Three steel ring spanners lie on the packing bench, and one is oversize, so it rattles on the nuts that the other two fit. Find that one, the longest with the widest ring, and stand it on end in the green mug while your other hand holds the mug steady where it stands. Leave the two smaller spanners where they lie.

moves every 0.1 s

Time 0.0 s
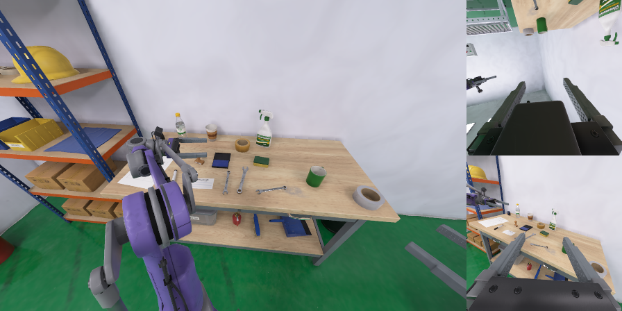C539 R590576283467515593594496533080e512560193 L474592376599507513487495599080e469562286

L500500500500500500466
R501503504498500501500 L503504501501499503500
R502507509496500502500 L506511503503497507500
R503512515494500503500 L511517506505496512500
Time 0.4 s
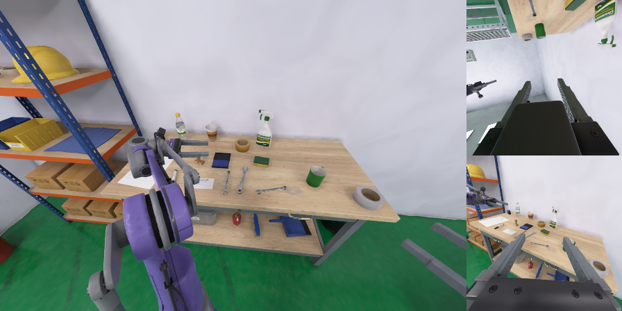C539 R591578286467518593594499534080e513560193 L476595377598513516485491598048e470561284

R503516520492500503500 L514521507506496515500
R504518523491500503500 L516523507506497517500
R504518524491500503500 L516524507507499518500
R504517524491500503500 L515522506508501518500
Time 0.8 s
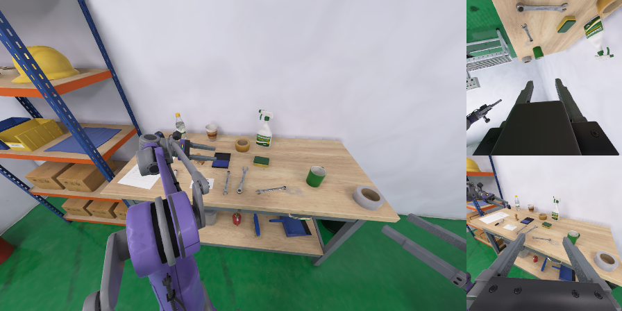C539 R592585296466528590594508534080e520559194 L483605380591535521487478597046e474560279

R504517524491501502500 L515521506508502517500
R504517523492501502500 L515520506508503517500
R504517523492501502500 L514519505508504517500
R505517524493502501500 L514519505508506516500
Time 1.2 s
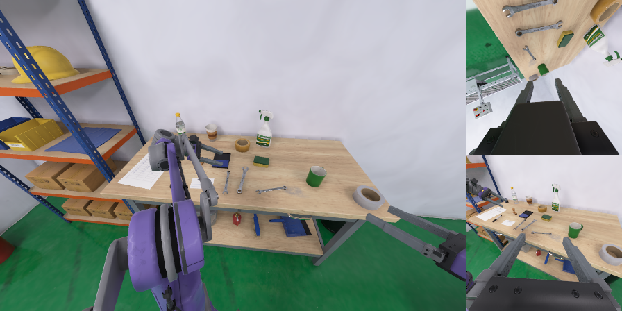C539 R594593306466537586594515531080e527559196 L489614382581554522499464593046e477560275

R505517524493502500500 L513518505508507515500
R504516524493502500500 L512517505509507515500
R504516524493503500500 L512516504509508515500
R505516524494503500500 L512516504508509515500
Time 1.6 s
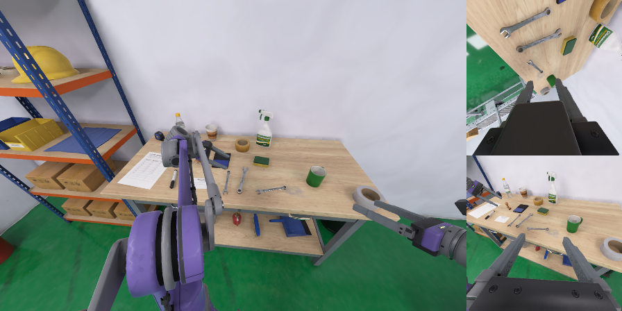C539 R596600317468546583595518526080e534559200 L495621384570568520519454587046e478560273

R505516524494503500500 L512515505508509514500
R505517524494503499500 L511515505509509514500
R505517524495504498500 L511515504509510513500
R504516524495504498500 L510514504509511513500
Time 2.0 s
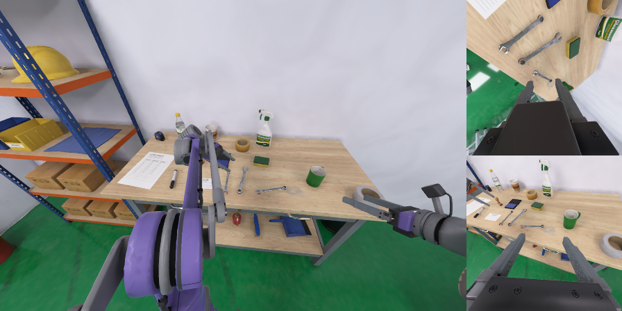C539 R598606326472552581596519521080e539560205 L499627386560577521538450578046e479560272

R504516524495504499500 L510514504509511513500
R505516524496504499500 L509514505509511512500
R506516524497504498500 L509514505509511512500
R505516524497504497500 L509514504510511512500
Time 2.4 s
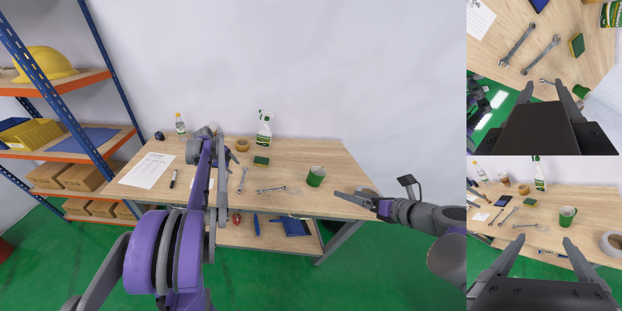C539 R600614337479558579598517513080e544562211 L503634388547585523562450561046e479560272

R505516524497504497500 L508514504510511512500
R505516524497505498500 L508513504509511512500
R506516524498505498500 L508513505509511511500
R506517524498505497500 L507513505509512511500
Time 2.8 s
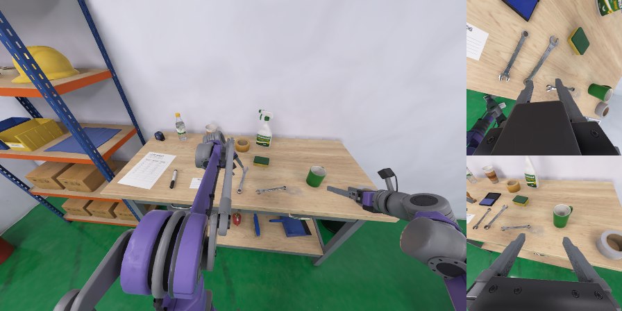C539 R603621348486562578599515506080e548565217 L507639390536589528578454542046e480560272

R505517524498505497500 L506513505510512511500
R505516524499506497500 L507513505510512511500
R506516523500506497500 L507513505510512511500
R506516523500506496500 L506513505509512511500
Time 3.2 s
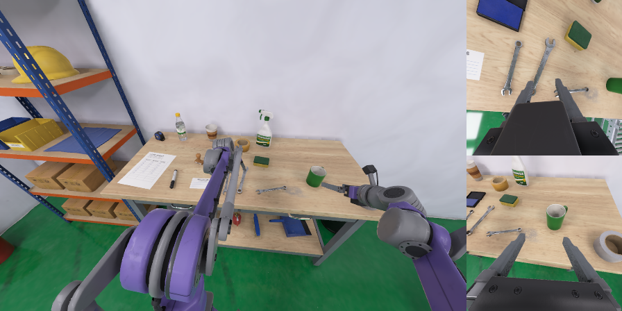C539 R605628358495563577599510498080e551568224 L510645392527589535591464520046e480560272

R505517524501505496500 L505513505509512511500
R505517523501506496500 L504514505510512511500
R506517523501506497500 L504514505510511511500
R506517523502506496500 L504513505510511511500
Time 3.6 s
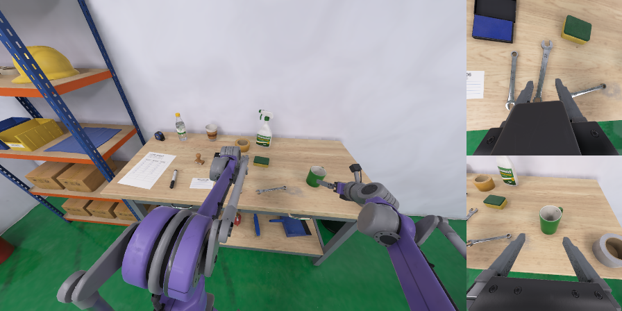C539 R607636368505562578599505490080e553571231 L511651395520588544598478500046e480560272

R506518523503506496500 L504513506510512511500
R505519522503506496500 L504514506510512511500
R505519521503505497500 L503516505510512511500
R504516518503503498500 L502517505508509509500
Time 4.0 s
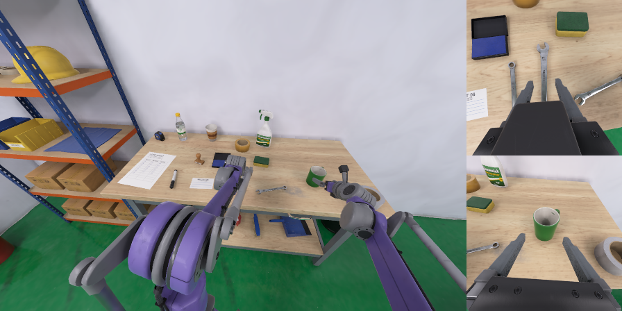C539 R610644377514558580598501482080e555576238 L513657397515583554598495480046e481560274

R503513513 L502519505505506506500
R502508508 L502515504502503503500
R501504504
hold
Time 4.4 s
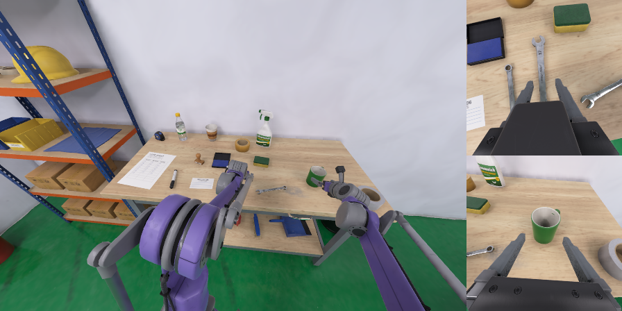C539 R610647380515557581598500482080e556580242 L513662398514582556597500477046e482561278

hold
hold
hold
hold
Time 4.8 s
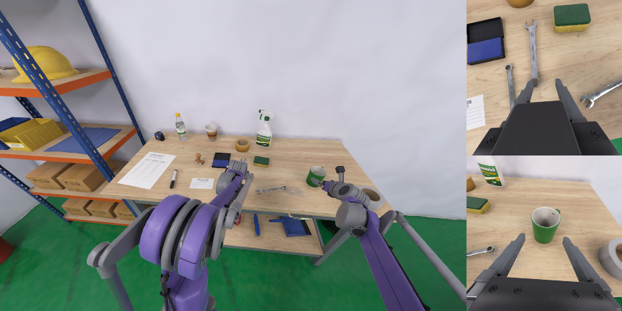C539 R610647380515557581598500482080e556580242 L513662398514582556597500477046e482561278

hold
hold
hold
L490501496500498500482
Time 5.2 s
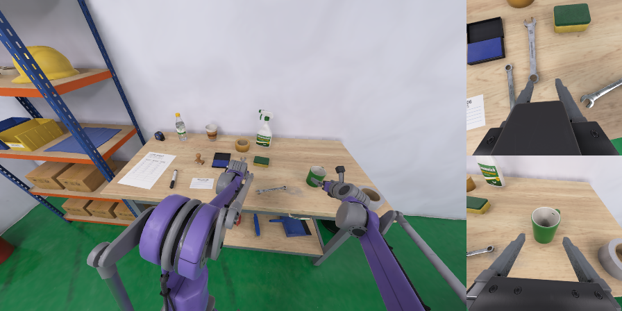C539 R610647380515557581598500482080e556580242 L513662398513582556597500477046e482561278

L480501492500496500500
L474501490500496500500
L475501490500496500500
L475501490500496500500
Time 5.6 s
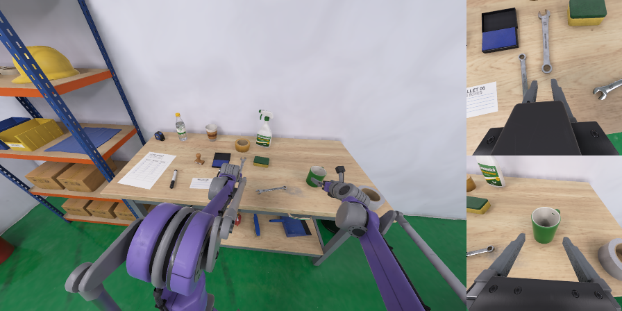C539 R610647380515557581598500482080e556580242 L503663394510582556599500483028e481560274

R500500500 L475501490500495500500
L475501490500495501500
L476500491500496501500
L485500495
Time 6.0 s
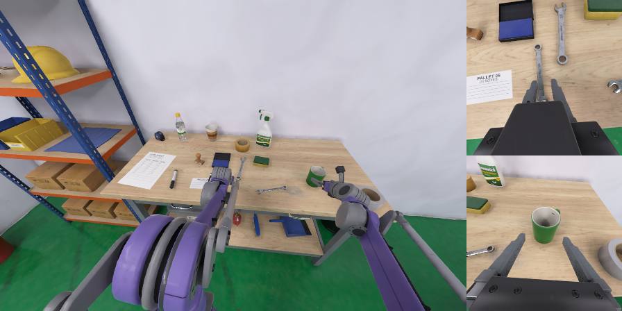C539 R610646380515557581598500482080e556579242 L493663390507582557599500488028e480559269

L495500498500499500500
hold
hold
L506499512500501500518
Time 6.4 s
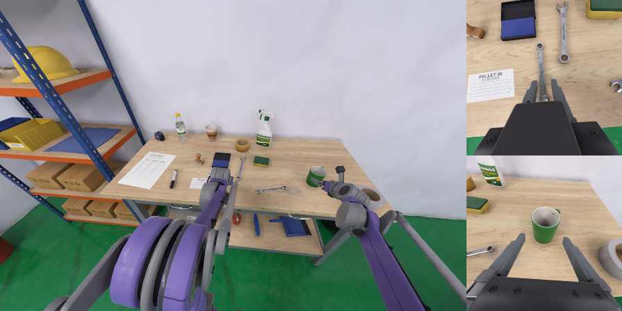C539 R610646380515557581598500482080e556579242 L492663390506582557599500489028e479559268

L513497523500502500500
L520493533500503500500
L523490537500503500500
L524489539500504500500
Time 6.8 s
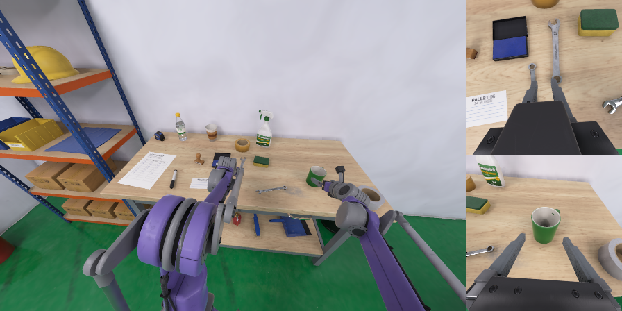C539 R610647380515557581598500482080e556579242 L501659404508582556599500485028e481561278

L524491539500504500500
L523497540500504500500
L522504538501504500500
L516511528501504499500
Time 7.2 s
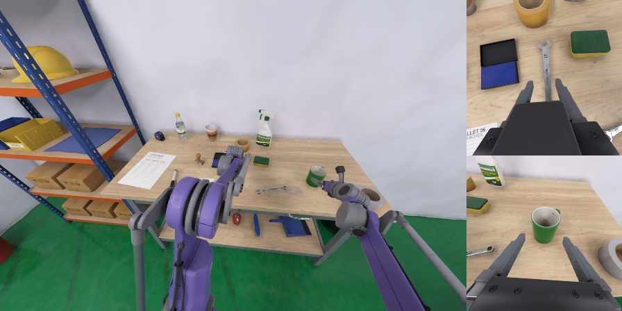C539 R610647380515557581598500482080e556579242 L511659421512582556598500479046e484565292

L509515516
L503511506
hold
hold
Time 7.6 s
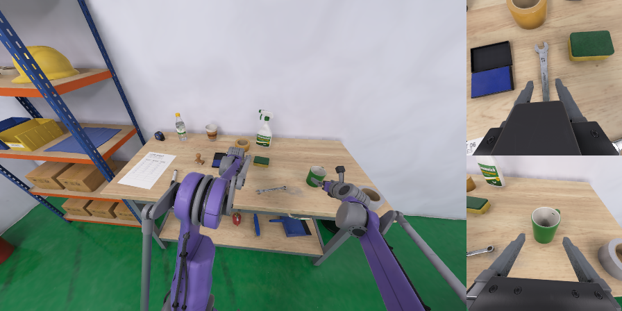C539 R610646380515557581598500482080e556579242 L512663423513582556598500478046e486568298

hold
hold
L499502500
L500505500
L500506499
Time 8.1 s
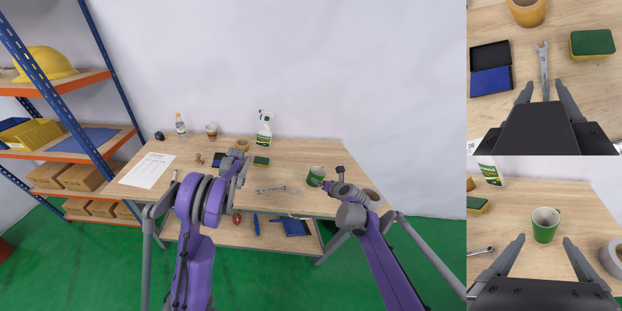C539 R610647380515557581598500482080e556579242 L512664423513582556598500478046e486568298

L501506499500499501500
L500506499
L500506499
L500505500
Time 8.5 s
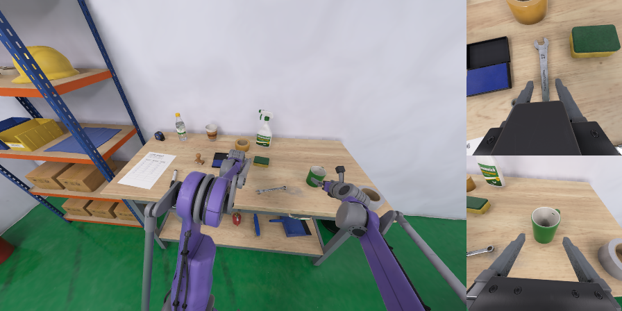C539 R610647380515557581598500482080e556579242 L512667423512582556598501479046e486568299

L500505500
L500506500
L500506500
L500506500
